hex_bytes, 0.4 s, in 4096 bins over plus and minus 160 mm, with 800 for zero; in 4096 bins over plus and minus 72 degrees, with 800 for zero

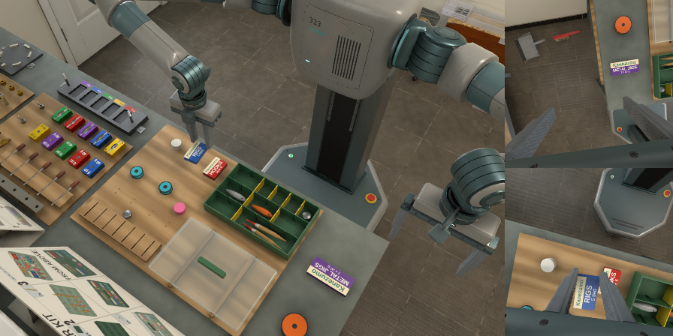R -159 968 777, 1 100 3, 89 0 -47, 41. L 333 794 356, 0 100 0, -82 0 57, 128. Base. Camera 1053, -1 82 57, 100 1 0

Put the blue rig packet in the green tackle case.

683C107418498BB585B7E8067F9806800800800000800800800
